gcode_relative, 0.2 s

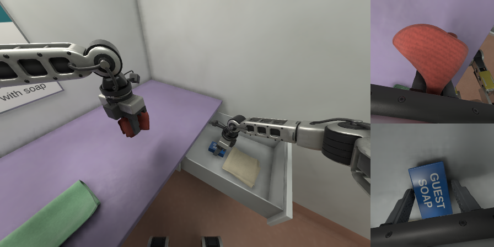R 522 -178 688, 11 18 -98, 85 -53 0, 66. L 405 167 957, 0 0 -100, -42 -91 0, 16. Base. Head 0 43. Camera 123 0 1244, 73 0 -68, 0 -100 0

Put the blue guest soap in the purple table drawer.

T1 G91 G1 X-2.1 Y-3.3 Z33.1
T2 G91 G1 X0.0 Y0.0 Z0.0 A0.0 B0.0 C0.0 S8.0
